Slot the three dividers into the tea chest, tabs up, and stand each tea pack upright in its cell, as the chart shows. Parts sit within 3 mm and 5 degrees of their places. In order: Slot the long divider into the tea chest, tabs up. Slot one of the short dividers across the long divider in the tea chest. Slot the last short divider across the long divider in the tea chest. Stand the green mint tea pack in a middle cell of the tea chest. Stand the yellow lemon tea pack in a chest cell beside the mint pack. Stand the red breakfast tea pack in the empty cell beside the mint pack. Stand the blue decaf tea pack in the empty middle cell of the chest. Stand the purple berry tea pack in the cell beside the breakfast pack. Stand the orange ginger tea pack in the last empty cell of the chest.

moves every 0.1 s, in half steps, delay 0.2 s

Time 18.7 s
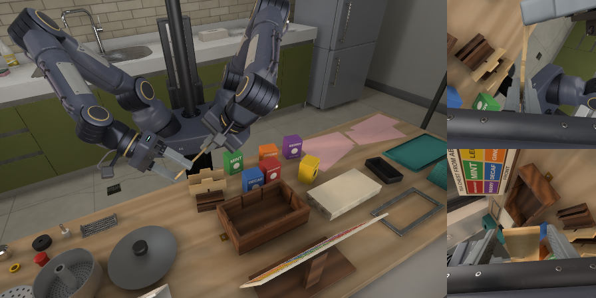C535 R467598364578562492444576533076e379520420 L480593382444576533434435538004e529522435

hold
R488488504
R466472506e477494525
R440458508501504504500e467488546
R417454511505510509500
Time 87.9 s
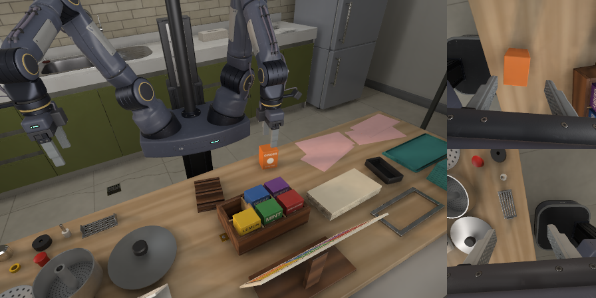C535 R387588378500600500467500595076e381506452 L532618426500600499516499401070e519501477

L501498502
L501502502
L501516502501500502500
L500534503
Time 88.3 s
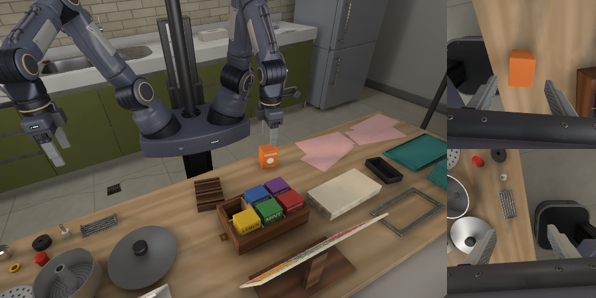C535 R387588378500600500467500595076e381506452 L532618426500600500517500401070e519501476

L500544503
L500546503500498500460
L500534503500498500460
L501520502500500500460
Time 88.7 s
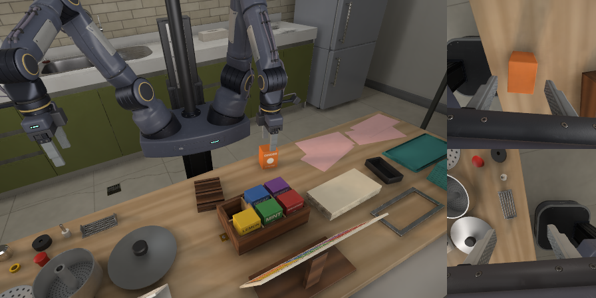C535 R387588378500600500467500595076e381506453 L532626426500600501517501401070e517503466

L501508502500500500460
L501502502500500500460
L500500503500500500490
L500500503500500500490
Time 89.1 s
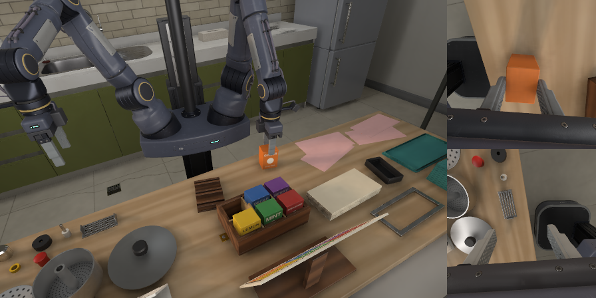C535 R387588378500600500467500595076e381506453 L532630426500600501517501402045e517504463

L500500503500500500490
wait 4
L501472502
L500440500
L498414497
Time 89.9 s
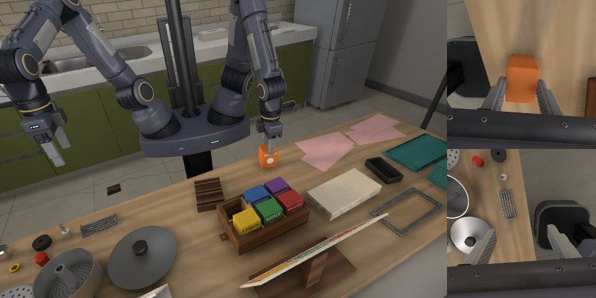C535 R387588378500600500467500595076e381506453 L532630426500600501518501402044e517504463

L494404489
L483406468500496500500
L472426444500492500500e474496502
L459452420500490500500
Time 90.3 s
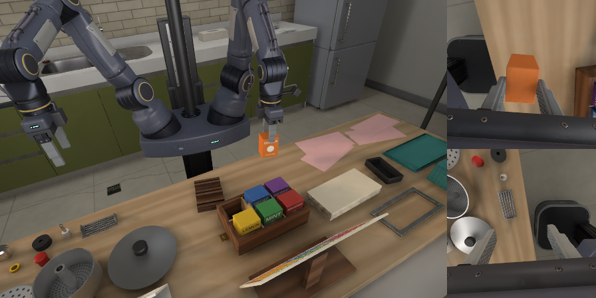C535 R387588378500600500467500595076e381506453 L531613425500600500517501402044e520500480

L449478408499490498500
L450494405500490500500
L450498405498490501500
L448498403498490501500
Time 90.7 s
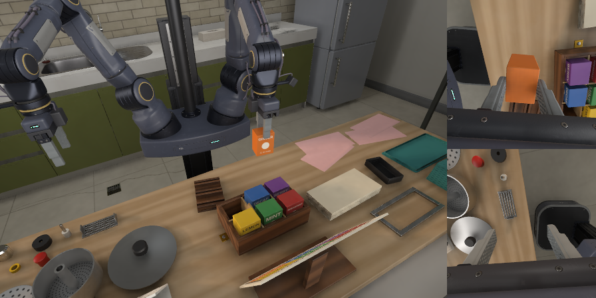C535 R387588378500600500467500595076e381506453 L523602409500600501524501403044e510501473

L450498405497490500500
L450498405497488500500
L450500405498488501500
L451502404498490501500
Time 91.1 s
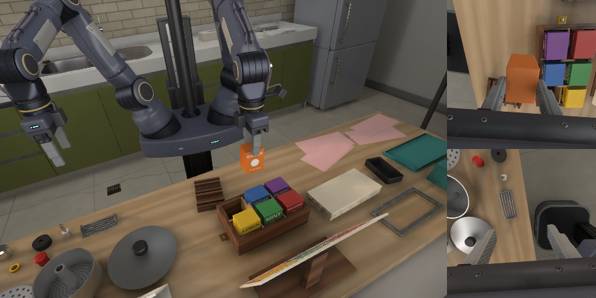C535 R387588378500600500467500595076e381506453 L511602388500600501531501405044e498507456

L456508413498490501500
L469524440
L484536469497496500500
L495526491
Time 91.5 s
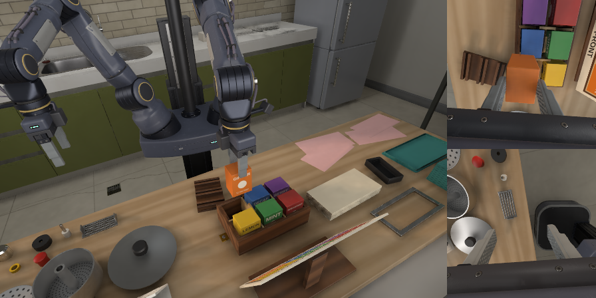C535 R387588378500600500467500595076e381506453 L499604366500600501540501408044e490520438

L500508500
hold
hold
L503518500
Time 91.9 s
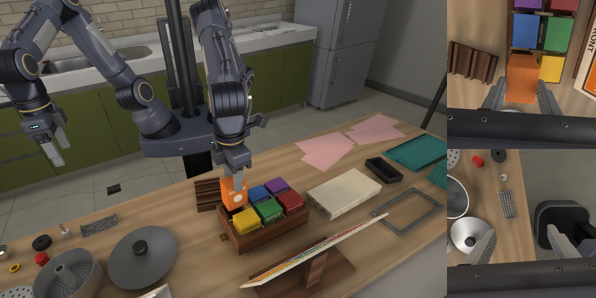C535 R387588378500600500467500595076e381506453 L498609363500600500541500409044e489522436

L504538499502500499500
L504554502
L501560502
L500556503
